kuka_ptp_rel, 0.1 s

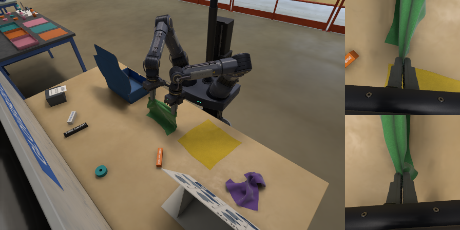R joints -37 33 -15 84 -17 66 -54, 505 -60 935, 15 -2 -99, 98 -10 15, 2. L joints 14 38 52 84 -51 79 -52, 525 122 935, 16 -2 -99, -98 10 -16, 2. Torso joints 390. Base. Camera 1095 649 1675, -52 -49 -70, -64 77 -6

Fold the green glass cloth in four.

R: PTP_REL {A1 -0.10, A2 -0.34, A3 0.06, A4 1.77, A5 0.03, A6 -0.97, A7 0.45}
R: GRIP(0.0)
L: PTP_REL {A1 0.29, A2 -0.32, A3 -0.28, A4 1.74, A5 0.00, A6 -0.59, A7 0.70}
L: GRIP(2.9)
